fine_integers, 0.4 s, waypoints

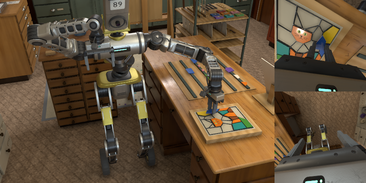R 318 -126 352, 0 0 -100, 0 -100 0, 110. L 440 418 63, 0 0 -100, -99 -16 0, 28. Base. Camera 1485 -179 931, -83 16 -54, 22 97 -5
31786,-12641,35159,-31415,6,1,11000,43995,41791,6336,-23940,20307,58,2799,0,0,0

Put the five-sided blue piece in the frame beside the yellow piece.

31777,-12569,35182,-31412,3,6,11000,45993,40338,5590,-23672,20618,58,2563,-1,-5,0
